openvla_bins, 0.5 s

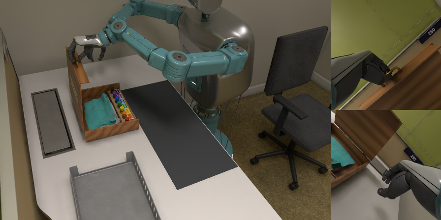R -367 -273 1502, -20 80 57, -83 17 -53, 26, tips 15 26 124, 21 68 125, 4 67 125. L -373 -210 1162, -55 74 39, 76 25 60, 0, tips 16 -37 124, 21 -51 125, 4 -51 124. Base. Camera 955, 5 -76 -65

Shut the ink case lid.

128 128 128 128 128 128 71 128 128 128 128 128 128 128 128 128 154 129 143 127 125 131 0 128 128 128 128 128 128 128 128 128 128 128 128
